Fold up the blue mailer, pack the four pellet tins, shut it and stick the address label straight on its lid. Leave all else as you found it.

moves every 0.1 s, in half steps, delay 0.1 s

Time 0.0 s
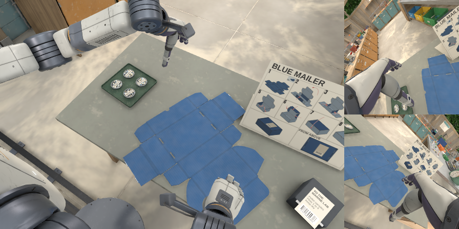C559 R529659278500600500552500585096t515488623i521606624m504606625r487607622l472604602e491636183 L504625382500600500448500415096t515512623i521394624m504394625r487393622l472396602e416612369

hold
B500496502
B500484508
B500469517
B500455524
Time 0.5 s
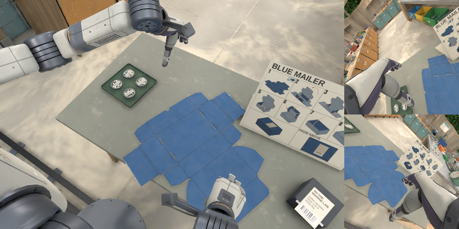C559 R532658278500600500550500586096t515488623i521606624m504606625r487607622l472604602e498636182 L505625382501600500450500414096t515512623i521394624m504394625r487393622l472396602e418612366

B499445529
B497441531
B496443530
B495450527
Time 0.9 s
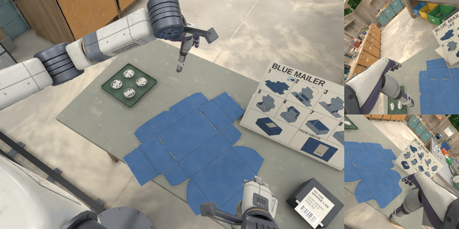C559 R550659276499600500543500590096t515488623i521606624m504606625r487607622l472604602e518636178 L515625377500600500456500410096t515512623i521394624m504394625r487393622l472396602e426612357

B495460522
B497474515
B499489506
hold
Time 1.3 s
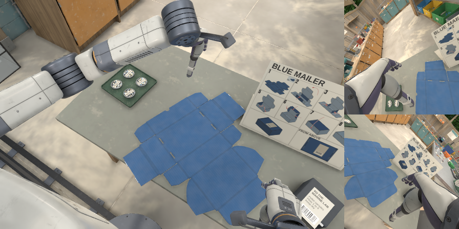C559 R561659274499600500538500592096t515488623i521606624m504606625r487607622l472604602e537636175 L521625373500600500462500408096t515512623i521394624m504394625r487393622l472396602e434612347

hold
hold
hold
hold
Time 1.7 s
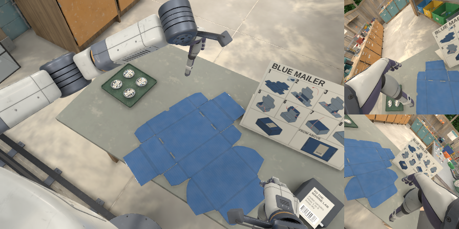C559 R560658275500600500538500592096t515488623i521606624m504606625r487607622l472604602e537636175 L519625374500600500461500408096t515512623i521394624m504394625r487393622l472396602e434612347

hold
hold
hold
hold
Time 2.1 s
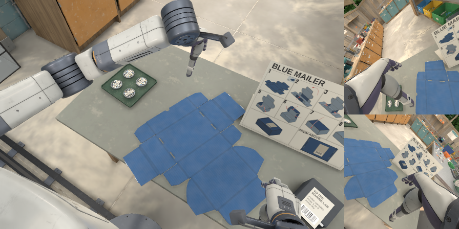C559 R560659275500600500538500592096t515488623i521606624m504606625r487607622l472604602e538636175 L520625374500600500461500408096t515512623i521394624m504394625r487393622l472396602e434612347

hold
R502506499 L502504499
R500516500e500516500 L500516500e500516500
R500526500e501528502 L500526500e500526500
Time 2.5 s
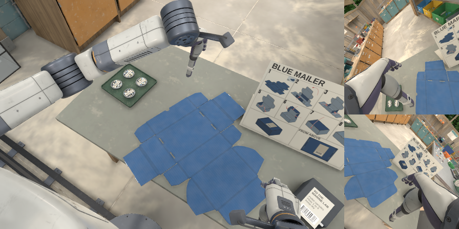C559 R561659275500600500538500592096t515488623i521606624m504606625r487607622l472604602e537636175 L520626374500600500461500408096t515512623i521394624m504394625r487393622l472396602e434612347

R498526501e503530500 L498526501e500528500
L501512502
hold
hold
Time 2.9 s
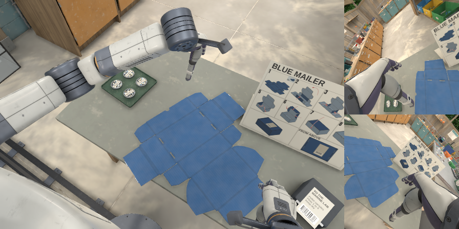C559 R560663275500600500538500592096t515488623i521606624m504606625r487607622l472604602e538640175 L520630374500600500461500408096t515512623i521394624m504394625r487393622l472396602e434617347

hold
hold
hold
Lt505497501i500497499m500499500
Lt534476501i501487494m500492499r500497499
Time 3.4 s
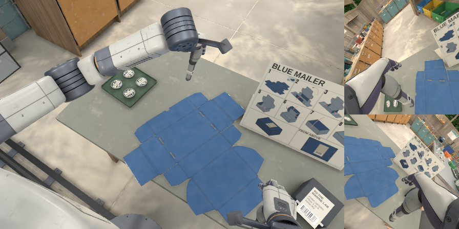C559 R560663275500600500538500592096t515488623i521606624m504606625r487607622l472604602e538640175 L520630374500600500461500408096t515512623i521394624m504394625r487393622l472396602e434617347

Lt557446489i503478488m500478495r499488496l498496497
Lt552420469i505469477m500465486r497476488l494493495
Lt514413454m500469484r496473484l491487489
L500500500t484435462m500481487r497481487l491484486
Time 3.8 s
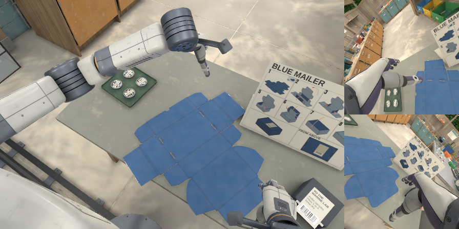C559 R560663275500600500538500592096t515488623i521606624m504606625r487607622l472604602e538640175 L520630374500600500461500408075t573462613i524373613m504371620r486380617l470394601e434617347

Lm500490491r498490492l494489489
Lt491489492i501495495m500493493r499492491
Lt493496498l498497496
Rt505503501i500503499 Ll498495494
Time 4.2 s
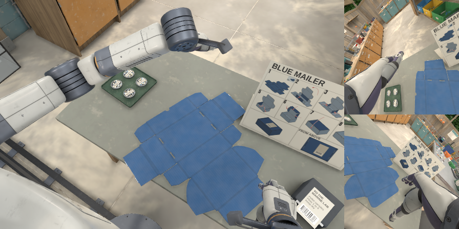C559 R560663275500600500538500592096t515488623i521606624m504606625r487607622l472604602e538640175 L520630374500600500461500408028t560399575i526361603m504349605r483359602l462382591e434617347

Rt534524502i501513494m500508499r500503499 Li500497496l499496494
Rt557554489i503522488m500522494r499512496l498504497 Lt499499499i500497496r500499500
Rt552580469i505531477m500535486r497525488l494507495
Rt514587454m500532484r496527484l491513489 Li501497496
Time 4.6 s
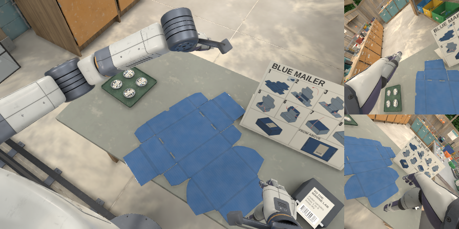C559 R560663275500600500538500592091t550510624i522617619m504616624r487611620l472605602e538640175 L520630374500600500461500408029t555397575i526358599m504347602r483355597l461379588e434617347

Rt484565462m501521486r497519487l491516486 Li500498497
Rm501512489r498510492l494511489 Li500497496
Ri501505495r499508492 Li500498497
Rt494505498l498503496 Li501497496
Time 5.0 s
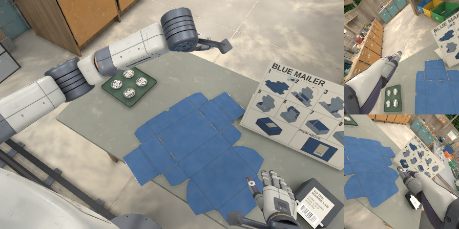C559 R560663275500600500538500592030t562599577i526638604m505650606r483639604l462619591e538640175 L520630374500600500461500408028t555396574i526358599m504347602r483355597l461379588e434617347

R501504504500502500500r499504495l498505494 L500506500500502500500i501498497
R499508511502506499500t498501500i500503496l499504494 L499514498500506500500i501497496
R497518525502512499500t499501499i500503496 L495532497502512499500i500497496
R497532541500522497500 L492554496502520496500
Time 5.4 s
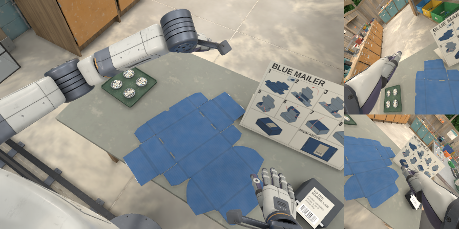C559 R560664276500600500540500592029t556604575i527642599m505653602r482645598l461621588e538641176 L520631374500600500460500408028t555396574i527358599m504347602r483355597l461379588e434618347

R496546557502530496500i501503496 L488576497502528496500i500498497
R495552568503536495500i500502497 L486590496503534495500
R493556572503538495500t501500500i500503496 L485596494503536495500
R493556575505540493500i500502497 L485598491503538495500e434550491
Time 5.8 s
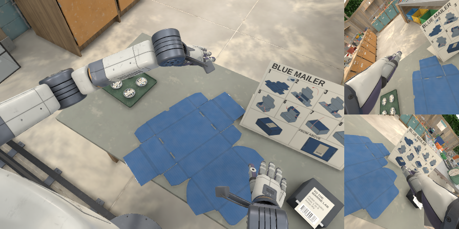C559 R560673286502600501557498582028t556604574i527642599m505653602r482645597l461621588e537651187 L518645373503600502444503417028t555396574i527358599m504347602r483355597l461379588e425628346

R491558576505540493500t501499500i501503496 L485598491503538495500i500497496e437542491
R492558577505540493500i501502497 L484600492503538495500
R494558576502538493500t499500500i501503496 L485600494502538493500
R494558576502540493500i500503496 L485600494502538493500
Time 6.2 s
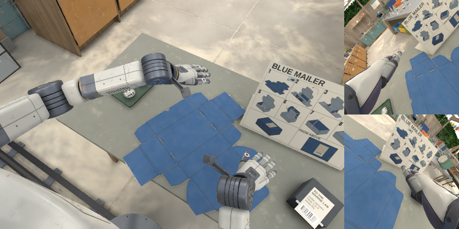C559 R558684302507600503578493562029t556604574i527642599m505653602r482645597l461621588e528665206 L515665371507600503424507436028t555396574i526358599m504347602r483355597l461379588e412637344

R493558575502540493500 L485598494503536495500
R491556576505538493500i500502497e464518590 L485598494505536493500
R491556576505538493500e501504586 L487598493503538495500i500498498
R494558576503540495500e528494590 L487600493503538495500i501497496
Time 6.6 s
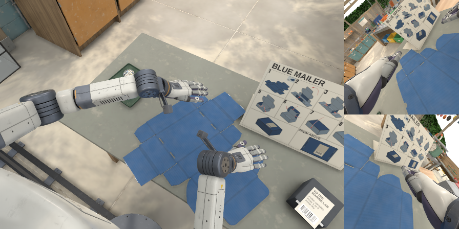C559 R557696317511599502592489538029t555604574i527642598m505653602r482645597l461621588e518672226 L512686370511599503410512458028t555396574i526358599m504347602r483355597l461379588e404643341

R497556571503538495500e531488591 L488594494503536495500i501498497
R498550562503534495500i500503496e524484585 L486584496503532495500i501498497
R496538549502526496500e516484569 L490562497502524496500i500498497
R496524531503518498500e510488548 L493542498502516496500i500498498
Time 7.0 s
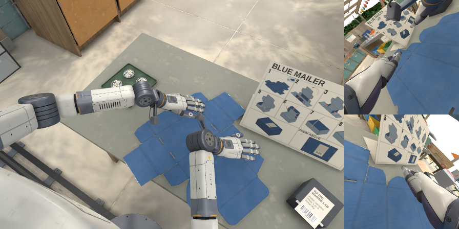C559 R556708332516599501598484513029t555604574i526642599m505653602r482645597l461621588e523670245 L510705369516599502403516483029t555396574i527358599m504347602r483355597l461379588e402644340

R498514517502510499500e505494526 L498522497
Ri500502498 L498508497502504499500i500498497
Ri501503496 L500502497i500498497
Ri501502497 L500500500i500500499
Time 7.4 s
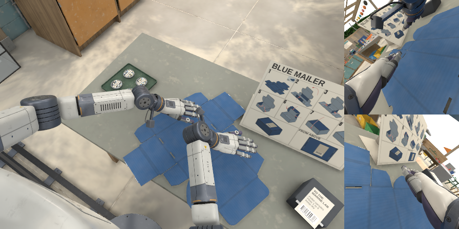C559 R556711337518598500598482503029t555604574i526642599m505653602r482645597l461621588e525668252 L509711368518598502402518490029t555396574i527356597m504347602r483355597l461379588e403645339

Ri501502497 Li500501501
Ri500502497
R502508499i500502498 L502508499
R502520499 L502520499
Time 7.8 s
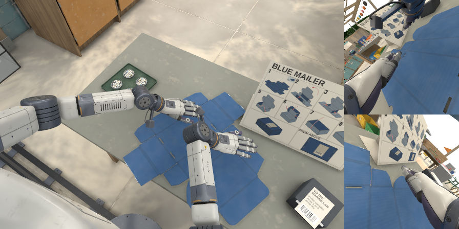C559 R556711337518598500598482504029t555604574i527642599m505653602r482645597l461621588e525668252 L509711368518598502402518491029t555396574i527356596m504347602r483355597l461379588e403645339

R503540498i500502497 L502540496l500501500
R503554498i500502497e507498499 L503554495
R503564495i500500499e517494502 L503562495498500501500
R506566495i500499501e511494504 L505560496l499496495
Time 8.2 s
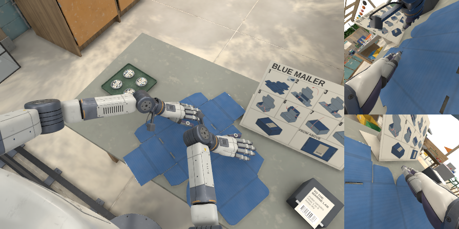C559 R556718336517598500598483504030t555604574i527644596m505653602r482645597l461621588e525668252 L509718367518598502402518491029t555396574i527356597m504347602r483355597l461381590e406647336

R505560496 L503548498
R499550498501498502500 L499534498
R493538501501490502500 L484522490500494500500
R488534501498480504500m500497504 L469518476501490502500m501502502r500500499
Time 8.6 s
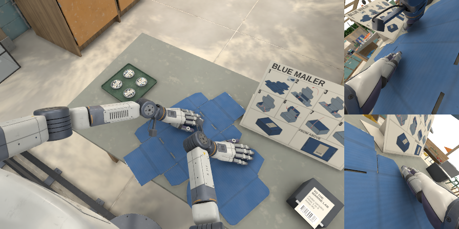C559 R557729336520598501598480504033t555604574i526646593m504658596r481648594l461621587e525667253 L509728367518598502402518490031t555396574i527356596m504344599r483354597l461379588e411651332

R482528504498472507500m501496505r502497504 L456516466500486503500
R478524507499464511500m503495507l500501498 L448514457498484504500r500502502
R472522507497462512500i502495506m503493509r503495506e512506463 L444512452498482504500i500502503m502503504r500501502
R469520509496460514500i503495507m504492510r504495507l500500499 L443510451498482504500i500503504
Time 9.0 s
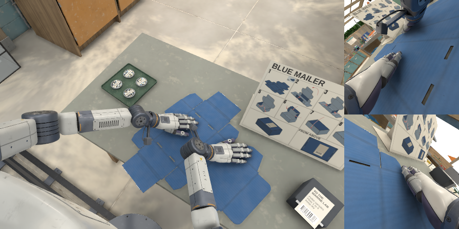C559 R555731336523597504595477519035t555604574i525648590m502660593r480650591l460623585e526668249 L502729361519598504404519481032t555396574i526354594m503343597r482353595l461379588e400653330

R466520509496460514500i503494508m504491511r504494508l500500499 L443510453498482504500m502504505r501503504
R463520511496460514500i503493509m505490513r505493509 L444508452498482504500i501504504m502505507r501503503
R461520513496460514500i503490512m505489513r505492510l500500498 L446510454498482507500i501504504m502505507
R459522512494460512500i503489512m505488514r505491510l500500498 L446510454498482507500m502507508r501503504
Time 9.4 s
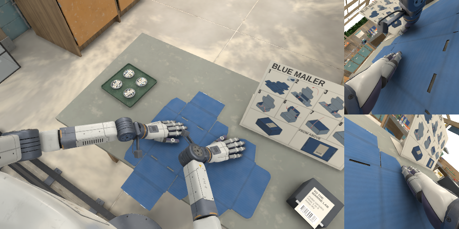C559 R550731338521597509588477541035t555604574i526648591m502659594r480649592l460623586e529668244 L491729351519598506407520469032t555396574i526355595m504343598r481354596l461379588e386661317

R454522513494460512500i503489512m505488514r505491511l500501497 L447510452497482505500m503508509r502503504
R451524513491458512500i503489512m506488514r505490511l499502495 L447512452497482505500i501503504m503508509
R451526513490460513500i503489511m506487514r505490511l499502496 L453512456498484507500m503508509
R457526511490466513500i503489511m506486515r506490511 L460512463498486507500i500503503
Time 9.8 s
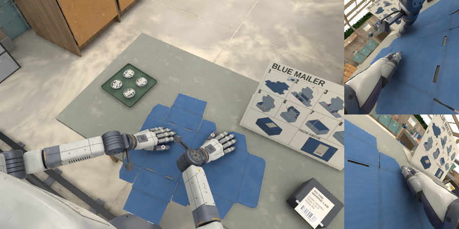C559 R542730342519597515574476563032t555604574i527645595m503657598r481647595l460622586e532668240 L480728341518598509413520455031t555396574i527356597m504345600r482355597l461379588e374667297

R465528507489474511500i502489511m506485516r506490511l500502498 L472512471497490505500m503508509r501503503
R474528503487482513500m506485516 L481512482495494507500m503508509
Rm505484516 Lm503508509
R486530498486490511500i501490510m505486515r505491509l500501498 Li499503503
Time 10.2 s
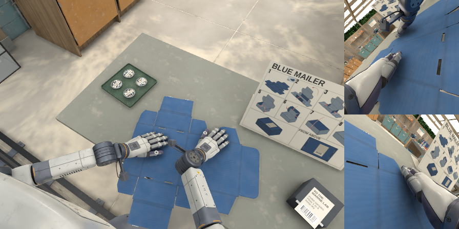C559 R538730344517597518566475571031t555604574i527643597m504655600r482645597l460623585e533667240 L475728336518598511416521449030t555396574i527357597m504345600r483356598l461379588e371668290

Rm505486514 Lm502509510
Rr505492508 Lm502510510
R488532497m506486514l500501498 Li499502502
R485532497484492512500i501492508m506486513l500501499 L495514497r500502502
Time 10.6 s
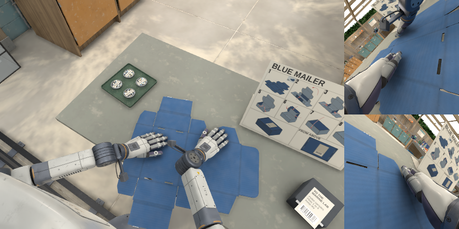C559 R538729344517597519565474572029t555604574i527642598m503654602r482644599l460623586e533667239 L475728336518598511417521449030t555396574i527358597m504345601r483356598l461379588e371668290

R482534496484488512500i501493507r505493506 L491514492495498507500
R473534498484480512500m507486512l499502498 L484514480495494507500l500501500
R464534500481474512500m507486512l499502497e523490510 L478516466495490507500m502510510
R454532503481468512500i501494506m507487511e526488513 L473516453495486507500
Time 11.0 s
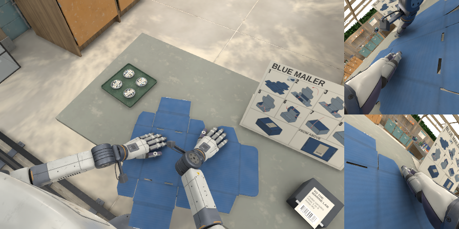C559 R536729345517596521562474574029t555604574i527642599m503653603r483643599l460623585e533667239 L473728334518598511418521447029t555396574i527358597m504346601r482356598l461379588e371668287

R448532502483462511500m507489510r504495505e526486513 L470516445495484507500l499496495
R442532505483458511500i501494506m508489509l500501498 L469516441495482507500i500502503m503511511
R441532506482458509500i502494506m508489509 L473516443495482507500m504511511
R439530510483458508500m508488511 L475514446493482508500i500502503
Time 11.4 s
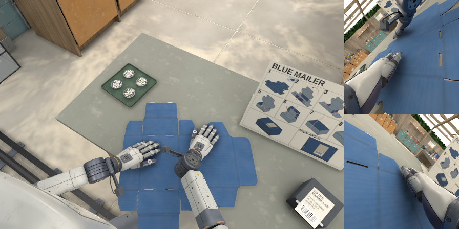C559 R528730346512597522546474585030t555604574i527643597m503655600r483644598l460623585e537665239 L468728325517598513425521438030t555396574i526357597m503346600r482356598l461380589e369668269

R440530514482458506500m508488511r504493507l500501499 L477514452493484508500m505511511
R438530518482458506500 L479514458493484508500e509488440
R438530521482458506500m507487511r503493508 L483516465493482508500m505512512e507490457
R439530523482458504500m507487512r503492508l499502497 L489516470492482506500i500502502e510492467
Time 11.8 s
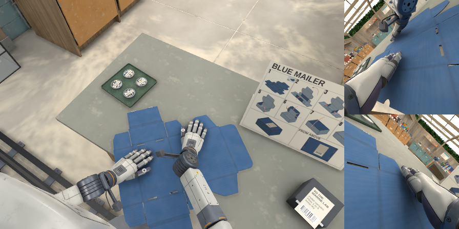C559 R518730350507597524524475594030t555604574i527643597m504654600r483645597l460623586e539664242 L463728315515598516433522429030t555396574i526357597m503346601r483356598l461379588e371665251

R439530523481458502500r503493508 L492514473492482506500m505512512e517492466
R437530524481458502500m507487513 L496514475492482506500m506512512e521492465
R438530521481460502500 L499514476492482506500e524494469
R442530520482460499500l500501498 L502514480492484506500m506512512e524496476
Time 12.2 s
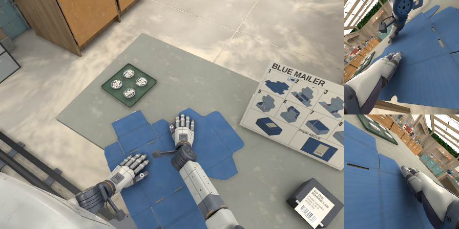C559 R508730356501597525500475597030t555604574i526643597m505654600r482645597l460623585e541661250 L462728309513598518443522420030t555396574i527357597m504346601r483356598l461379588e374662240

R449530520482462499500m507486514r504493507 L507514487492484506500m506513513e526500487
R461530518482468499500 L509514495491488505500e518506501
R473530511480478498500i503494506m506486514l500501499 L509514498491492505500i500501502e508510514
R481532502482486496500m506485514 L504514502
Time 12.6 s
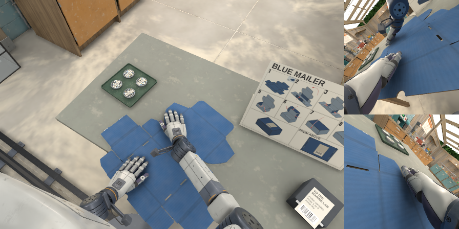C559 R500729361495597525480474595030t555604574i526643598m505654601r483644598l460622586e543657260 L463728306511598519453522415030t555396574i527357597m504346601r483356598l461379588e380660234

Li500501501r499501502
R483532495r503495505l500502498 Lm505514513
Ri503495505m505486514 Li500502502r499501502
Ri503496505 Li500501500r499500501
